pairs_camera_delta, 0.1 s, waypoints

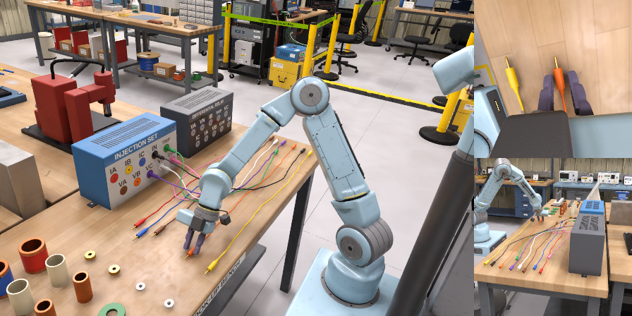R -113 246 960, -31 95 5, -86 -31 41, 22. Camera 1596, 6 -87 -50

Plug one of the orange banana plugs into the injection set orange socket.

position x=+0 y=+7 z=+4 rotation rx=+0.1 ry=-0.4 rz=-0.2
